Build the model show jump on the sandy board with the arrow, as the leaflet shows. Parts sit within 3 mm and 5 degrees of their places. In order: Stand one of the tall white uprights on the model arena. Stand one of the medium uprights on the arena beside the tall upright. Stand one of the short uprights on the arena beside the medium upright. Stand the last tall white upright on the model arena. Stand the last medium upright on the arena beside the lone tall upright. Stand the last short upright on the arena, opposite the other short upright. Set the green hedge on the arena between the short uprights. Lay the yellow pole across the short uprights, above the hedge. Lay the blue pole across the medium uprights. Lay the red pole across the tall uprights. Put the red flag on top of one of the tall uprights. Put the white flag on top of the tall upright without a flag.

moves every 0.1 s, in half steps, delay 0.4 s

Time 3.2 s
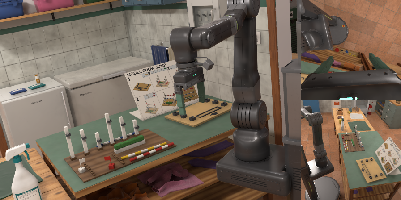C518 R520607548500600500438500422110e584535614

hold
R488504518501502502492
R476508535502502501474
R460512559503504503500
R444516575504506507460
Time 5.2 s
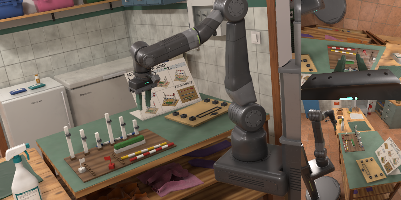C518 R473621609487598515425500434033e569535605

R435518590508508506500
R435518590508508506500
R435518590508508508500
R435520590510508508500
R437520590510508506500
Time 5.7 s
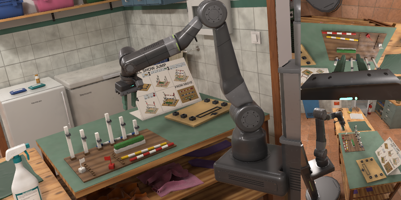C518 R455626633484596522421500439033e552537606

R437518590508508506500
R437518588508506506500
R440524585508506506500
R445530579507506504500
R462532558505504503500
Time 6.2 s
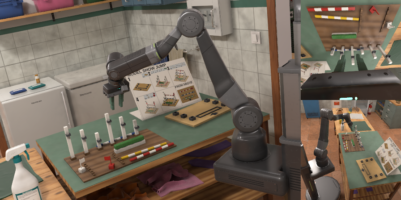C518 R438632657481593530416501445033e533544612

R478528533503502503500
R493514514
hold
hold
hold
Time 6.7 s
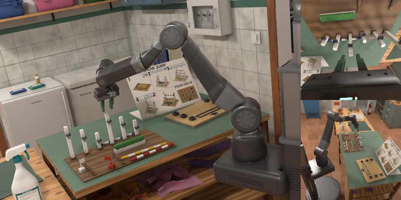C518 R423640677480591536414500450033e516554621

hold
hold
R504496499
R506496498
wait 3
R499508504
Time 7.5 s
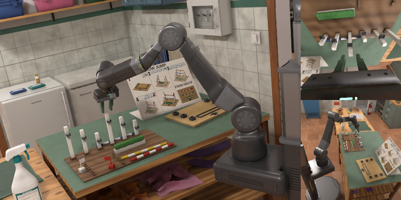C518 R423641678479591536413500450033e514555622

R496520509
R494536516
R493544519
R494540516
R497526511
R502512506
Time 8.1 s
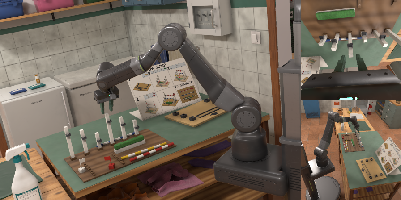C518 R422643678479591536414500450033e513556623

R502502501
hold
R502498499500500500467
hold
hold
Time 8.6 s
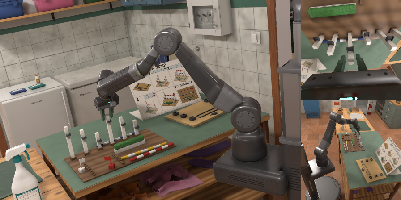C518 R421652682479591536413500450033e509560625

hold
hold
hold
R502478499
R504462505
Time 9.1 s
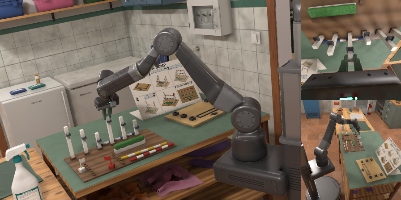C518 R421652682479591536413500450015e509560625

R515458533500508500500
R526468565500514500500
R541478588500520500500
R553488595502524499500
R562490593502524501500
R570492589501526502500
R576490583500526500500
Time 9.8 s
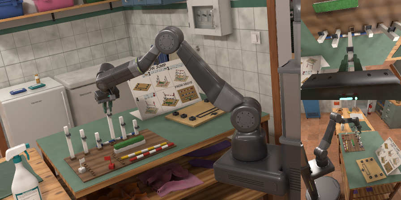C518 R423645689481591537411500454015e511559628

R579492578500526500500
R584492573502526499500
R589494569502528499500
R593492566500528500500
R593492562500526500500
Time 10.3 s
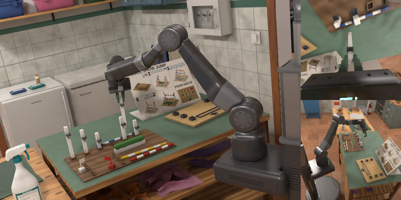C518 R439642714490591541403500476015e515559638

R595492559500526500500
R597492559499526498500
R597492559499526498500
R594492557502526499500
R594492557502528499500
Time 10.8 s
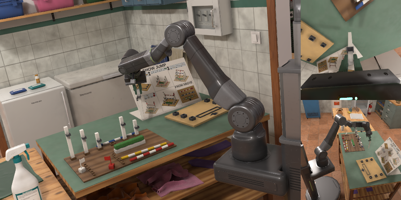C518 R463641733500591542400499501015e523557646

R594492557500528500500
R595494559500526500500
R596494557502526499500
R596492557502526499500
R594492555500526500500
